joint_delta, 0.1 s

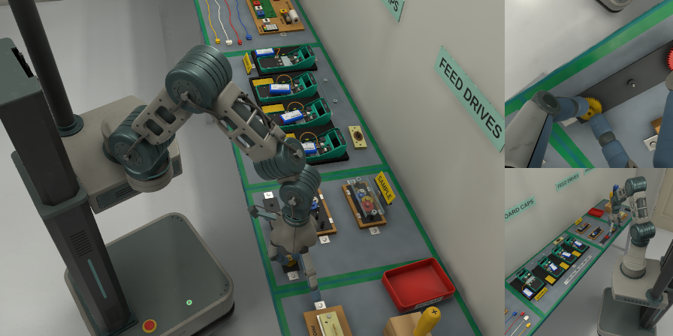R joints 98 -40 29 111 0 40 -49, 230 -479 26, 0 0 -100, 99 -16 0, 8, tips 0 -13 158, 121 0 141, 0 14 158, -120 0 141. Torso joints 564. Base. Camera -207 -929 1021, 39 55 -74, 82 -57 1

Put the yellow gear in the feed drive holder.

R499500493500500507500492t500506497i493500505m500490495r507500505 B500500500
